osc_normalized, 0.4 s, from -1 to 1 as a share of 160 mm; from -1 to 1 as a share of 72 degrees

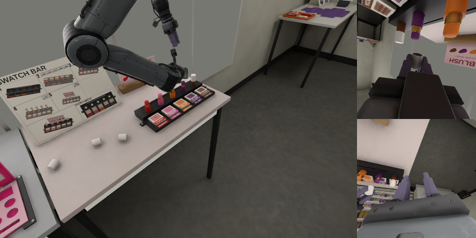R 480 -115 203, -29 -18 -94, 51 -86 0, 36. L 283 38 144, 57 -68 -46, 77 64 0, 27. Base. Camera -346 612 598, 56 -49 -67, -68 -73 -4

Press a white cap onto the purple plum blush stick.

[0.000, 0.000, 0.000, 0.000, 0.000, 0.000, 0.23, -0.033, -0.058, -0.149, -0.041, -0.030, 0.055, 0.99, 0.000, 0.000, 0.000]
